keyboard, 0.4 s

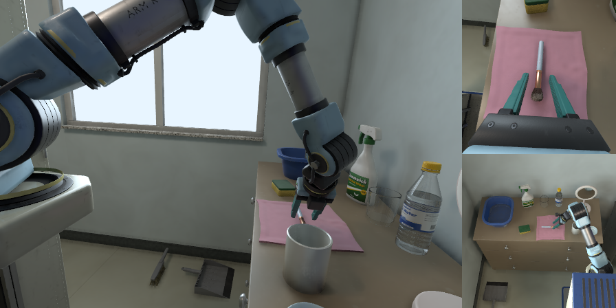R 210 286 546, 7 82 57, 99 1 -14, 44. Camera 328, 1 23 97, 100 -4 0

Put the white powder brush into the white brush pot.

> a1 f6
